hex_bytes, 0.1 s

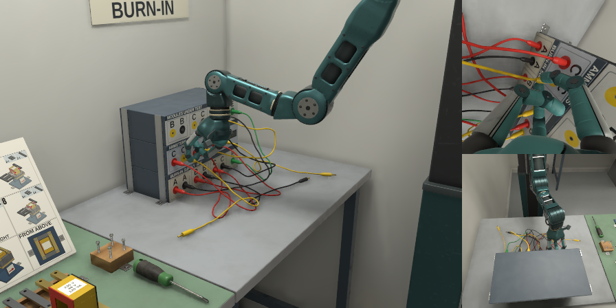R -108 466 1264, -52 82 23, -63 -55 55, 19, tips 0 30 106, 10 6 150, -10 6 150. Base. Camera 1441, 0 34 94, 100 1 0

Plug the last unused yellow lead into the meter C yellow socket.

800800800800800800DEC800800800800800800800800800800800800
